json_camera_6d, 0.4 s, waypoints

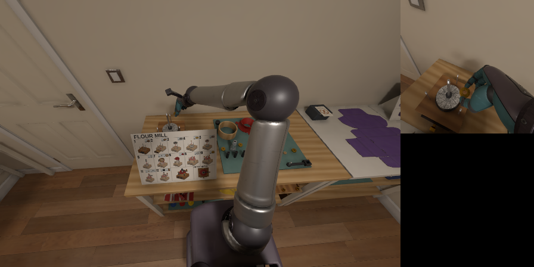R -140 -122 776, -41 63 65, -13 -75 64, 12, tips 15 28 124, 15 66 125, 6 45 63, -10 42 56, -22 41 51. Base. Camera 757, 0 -65 -76
{"arm": {"position": [-0.140, -0.122, 0.776], "rotation": [-0.901, -0.177, -0.396, -0.135, -0.753, 0.644], "gripper": 0.012, "thumb": [0.015, 0.028, 0.124], "index": [0.015, 0.066, 0.125], "middle": [0.006, 0.045, 0.063], "ring": [-0.010, 0.042, 0.056], "little": [-0.022, 0.041, 0.051]}, "base": [0.000, 0.000, 0.000]}

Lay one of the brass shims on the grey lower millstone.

{"arm": {"position": [-0.203, -0.130, 0.785], "rotation": [-0.884, -0.122, -0.451, -0.222, -0.739, 0.636], "gripper": 0.000, "thumb": [0.016, 0.036, 0.123], "index": [0.016, 0.058, 0.124], "middle": [0.006, 0.044, 0.063], "ring": [-0.011, 0.042, 0.056], "little": [-0.021, 0.041, 0.051]}, "base": [0.000, 0.000, 0.000]}
